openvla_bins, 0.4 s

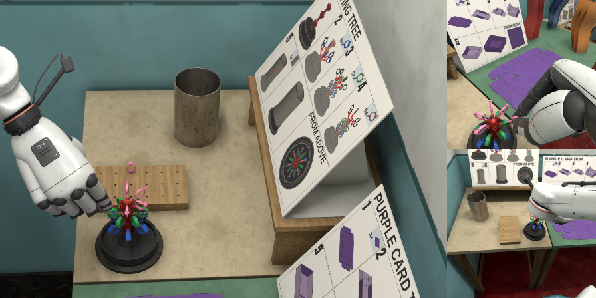R -215 93 1321, 31 54 78, 48 62 -62, 0, tips 22 58 176, 24 72 178, 9 64 89, -14 61 80, -31 59 72. Base. Camera 1157, 6 -72 -69

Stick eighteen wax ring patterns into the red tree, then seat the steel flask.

129 129 130 128 128 128 1 128 128 128 128 128 128 128 128 128 128 128 128 128 128 128 128 128 128
